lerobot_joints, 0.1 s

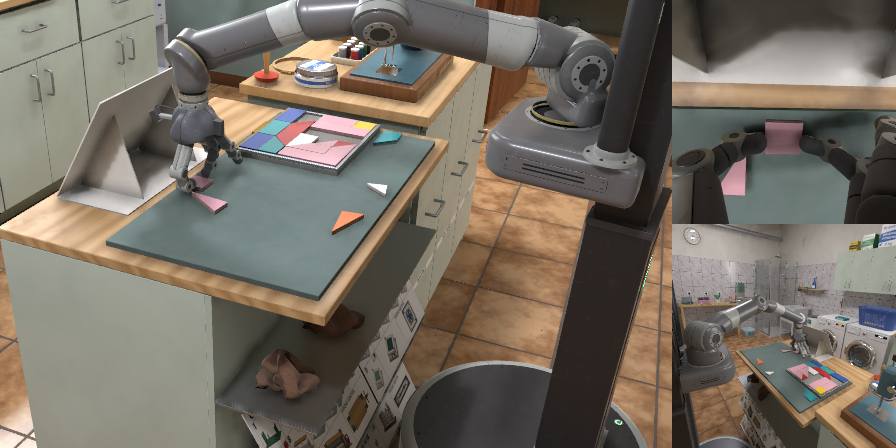R joints -40 72 -38 53 15 79 70, 733 285 23, 1 -4 -100, 10 -99 4, 38, tips 0 -33 158, 30 118 163, 0 29 160, -30 119 162. Torso joints 780. Base. Camera -215 1496 756, 40 -78 -48, -88 -48 5
{"j1.pos": -39.9, "j2.pos": 71.6, "j3.pos": -38.3, "j4.pos": 52.5, "j5.pos": 14.9, "j6.pos": 78.5, "j7.pos": 70.4, "grip.pos": 25, "thumb_x.pos": 0.0, "thumb_y.pos": -32.6, "thumb_z.pos": 157.9, "index_x.pos": 30.3, "index_y.pos": 117.9, "index_z.pos": 162.6, "middle_x.pos": 0.0, "middle_y.pos": 28.8, "middle_z.pos": 160.3, "ring_x.pos": -30.3, "ring_y.pos": 118.8, "ring_z.pos": 162.2, "t1.pos": 780.4, "forward.pos": 0.0, "left.pos": 0.0, "turn_left.pos": 0.0}

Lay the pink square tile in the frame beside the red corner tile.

{"j1.pos": -39.9, "j2.pos": 71.6, "j3.pos": -38.3, "j4.pos": 52.5, "j5.pos": 14.8, "j6.pos": 78.6, "j7.pos": 70.4, "grip.pos": 22, "thumb_x.pos": 0.0, "thumb_y.pos": -31.6, "thumb_z.pos": 158.1, "index_x.pos": 30.3, "index_y.pos": 114.0, "index_z.pos": 165.7, "middle_x.pos": 0.0, "middle_y.pos": 26.8, "middle_z.pos": 159.5, "ring_x.pos": -30.3, "ring_y.pos": 117.8, "ring_z.pos": 162.2, "t1.pos": 780.4, "forward.pos": 0.1, "left.pos": 0.0, "turn_left.pos": 0.0}
